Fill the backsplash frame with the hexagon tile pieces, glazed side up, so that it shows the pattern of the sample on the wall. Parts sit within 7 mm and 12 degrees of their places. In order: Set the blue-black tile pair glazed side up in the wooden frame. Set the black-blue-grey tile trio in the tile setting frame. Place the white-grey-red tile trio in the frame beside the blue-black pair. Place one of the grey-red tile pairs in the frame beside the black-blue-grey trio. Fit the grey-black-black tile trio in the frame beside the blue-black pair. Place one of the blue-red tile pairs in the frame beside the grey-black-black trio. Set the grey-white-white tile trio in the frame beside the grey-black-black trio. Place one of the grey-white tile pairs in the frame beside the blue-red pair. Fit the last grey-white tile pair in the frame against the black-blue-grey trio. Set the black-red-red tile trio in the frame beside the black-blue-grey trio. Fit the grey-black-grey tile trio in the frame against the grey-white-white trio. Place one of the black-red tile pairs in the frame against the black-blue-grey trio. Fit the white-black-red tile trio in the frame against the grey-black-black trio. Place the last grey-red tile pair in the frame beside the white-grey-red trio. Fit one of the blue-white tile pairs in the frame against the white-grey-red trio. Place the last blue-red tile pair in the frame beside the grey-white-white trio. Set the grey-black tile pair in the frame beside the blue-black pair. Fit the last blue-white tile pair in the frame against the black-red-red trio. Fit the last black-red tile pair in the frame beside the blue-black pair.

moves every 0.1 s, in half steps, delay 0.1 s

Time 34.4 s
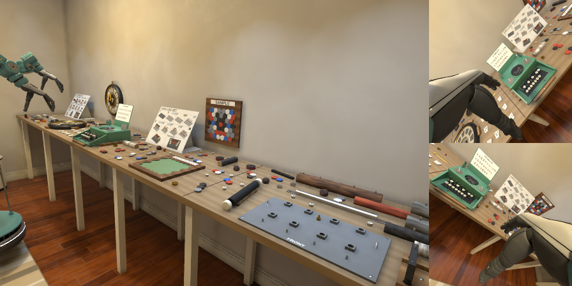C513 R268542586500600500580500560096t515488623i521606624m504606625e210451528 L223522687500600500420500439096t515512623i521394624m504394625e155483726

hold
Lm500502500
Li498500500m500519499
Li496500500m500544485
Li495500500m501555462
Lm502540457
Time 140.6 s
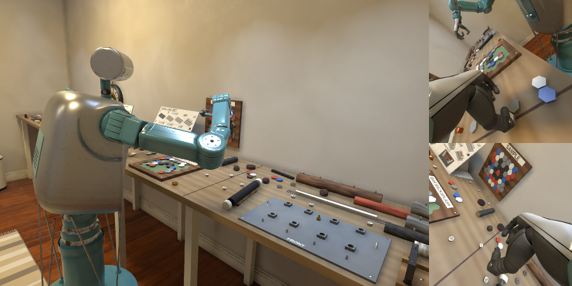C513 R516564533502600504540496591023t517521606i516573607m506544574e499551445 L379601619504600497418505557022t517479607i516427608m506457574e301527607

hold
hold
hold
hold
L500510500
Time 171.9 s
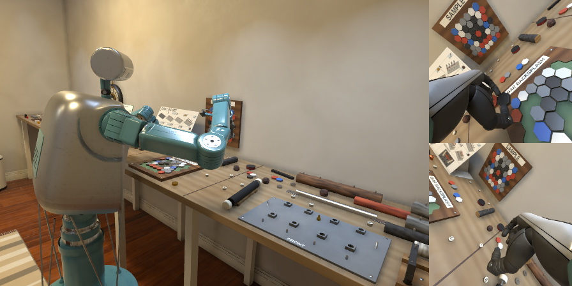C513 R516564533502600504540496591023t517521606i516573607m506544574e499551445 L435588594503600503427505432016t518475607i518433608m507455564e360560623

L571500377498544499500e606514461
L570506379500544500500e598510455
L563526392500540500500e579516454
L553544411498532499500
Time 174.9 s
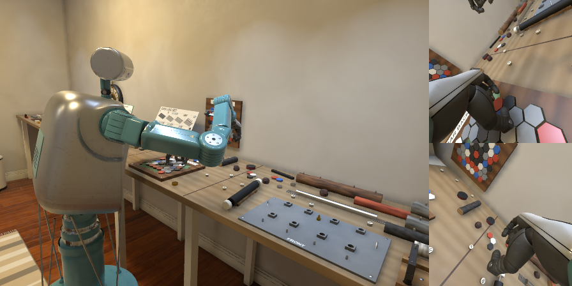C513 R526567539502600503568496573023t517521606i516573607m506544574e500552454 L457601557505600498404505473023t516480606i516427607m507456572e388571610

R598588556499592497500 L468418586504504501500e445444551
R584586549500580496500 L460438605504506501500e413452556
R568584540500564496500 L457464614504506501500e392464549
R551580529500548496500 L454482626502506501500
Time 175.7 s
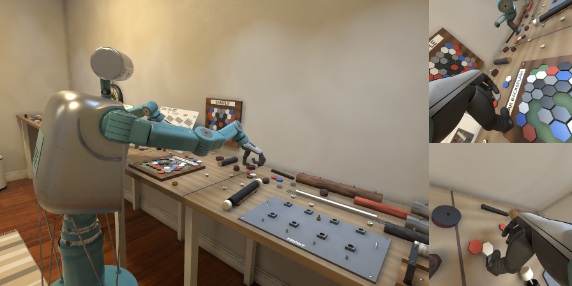C513 R554600554503600499600496493023t517521606i516573607m506544574e489555493 L440583602504600501402504480023t516480606i516427607m507457574e349554625

L461500603
L474500571502502501500
L487500538502502501500
L496502516
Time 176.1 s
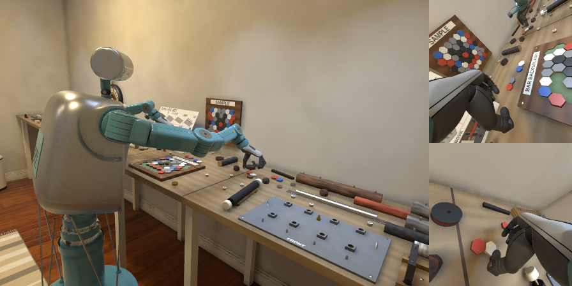C513 R554603554504600499600496492023t517521606i516573607m506544574e489556494 L432582624505600500402505483023t516480606i516427607m507457574e335550624

L499502504
hold
hold
R501502498
R500510500
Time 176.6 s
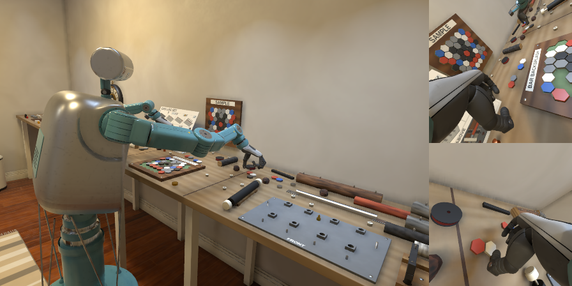C513 R554603554504600499600496492023t517521606i516573607m506544574e489556494 L431583626504600501401504484023t516480606i516427607m507457574e334550624

R500522500
R500530500
R502532501
R500528500
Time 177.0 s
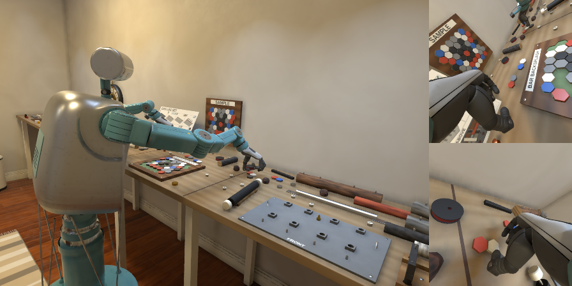C513 R554606554504600499600496492023t517521606i516573607m506544574e488558494 L431583626504600501401504484023t516480606i516427607m507457574e334550624

R499522502t500503500i500497500
R500514500t500505500i500495500
R500506500
Ri500495500
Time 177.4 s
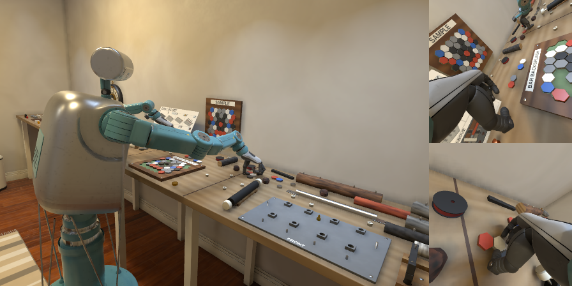C513 R554611554504600499600496492019t517523606i517571607m506544574e487559495 L431583626504600501401504484023t516480606i516427607m507457574e334550624

Ri501495500
Rt500499500i500498500
Rt501503499i501496498m500500498
Rt501508497i501492496m500500497
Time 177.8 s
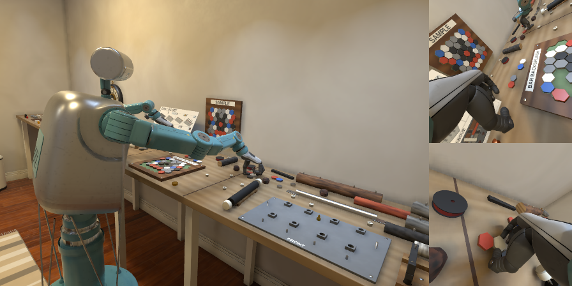C513 R554611554504600499600496492016t517524606i517567608m506544574e487559495 L431583626504600501401504484023t516480606i516427607m507457574e334550624

Rt501510497m500500497
Rt501511496i502489496m500500497
R500498500m500500497
R500496500m500500497
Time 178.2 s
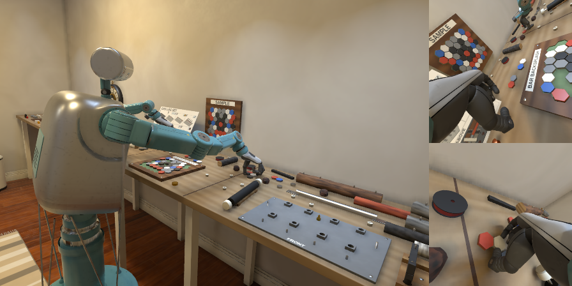C513 R554611554504600499600496492016t517525606i517567608m506544570e487559495 L431583626504600501401504484023t516480606i516427607m507457574e334550624

R500488500m500500497
R500476500
R497452501500498500500t500511496m500500497
R491430505500496500500
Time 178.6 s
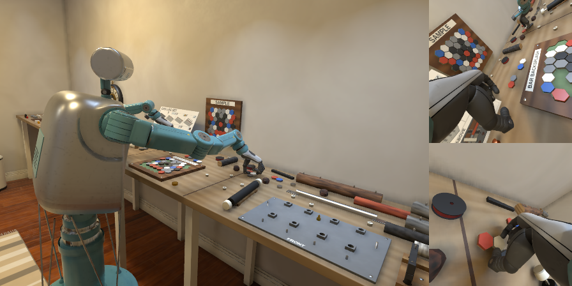C513 R554609554504600499600496492015t517525607i518567608m506544567e487559495 L431583626504600501401504484023t516480606i516427607m507457574e334550624

R470420510500490500500m500500497e522478472
R446426517500482500500
R416450527500470500500
R391476536499460502500t501511495m500501499
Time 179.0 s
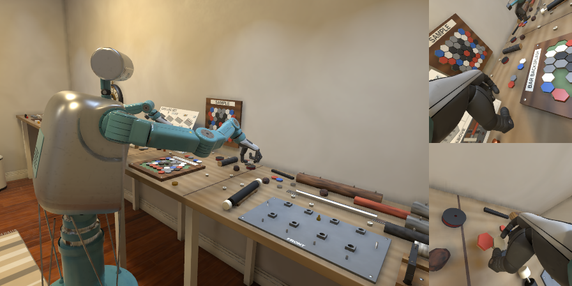C513 R548594556505600500600495500015t517525607i518567608m506544564e492555489 L431583626504600501401504484023t516480606i516427607m507457574e334550624

R374494540499454502500
R368498544499452502500e498522488
R366502545499452502500e494516500 Le498492499
R366502545499452502500e489516511
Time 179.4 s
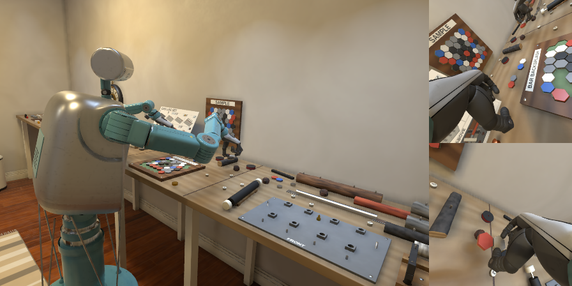C513 R520590566505600502594495535016t517525607i518567608m506545563e492560485 L431583626504600501401504484023t516480606i516427607m507457574e334549624

R364502545499452502500e486514518
R366502545499452502500
R367500546501452503500
R366500545499452502500
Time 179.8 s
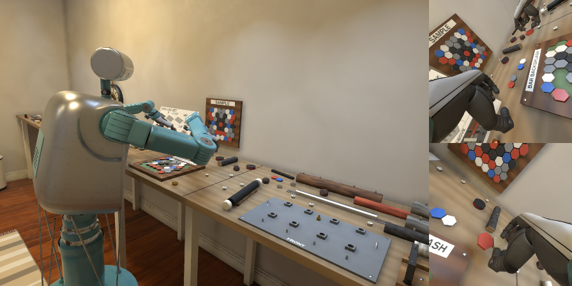C513 R495590574504600503579495562016t517525607i518567608m506545563e490563488 L431583626504600501401504484023t516480606i516427607m507457574e334549624

R366500545499452502500
R368500544500452500500e471500546
R369500542502452501500e468496548
R371502543501454503500
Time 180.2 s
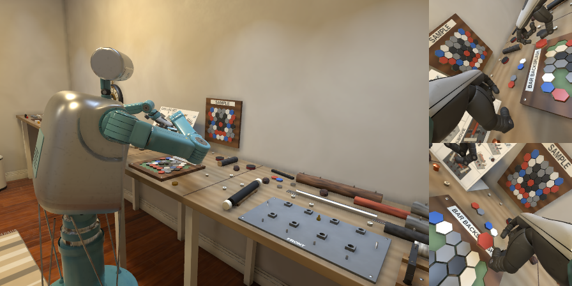C513 R466590583503600503552496585016t517525607i518567608m506545563e483564498 L431583626504600501401504484023t516480606i516427607m507457574e334549624

R385516540499458502500
R405532533500466500500e467500534
R435550522502476501500e486492518
R463558511502486501500e500488506
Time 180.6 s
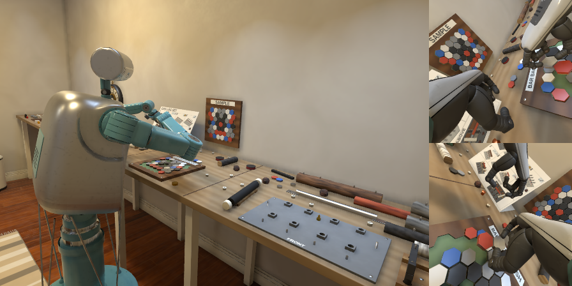C513 R442594592502600504524496597016t517525607i518567608m506545563e475564507 L431583626504600501401504484023t516480606i516427607m507457574e334549624

R486548503e504490500
R497526501e504492500
R502512501499500502500e504496500
hold
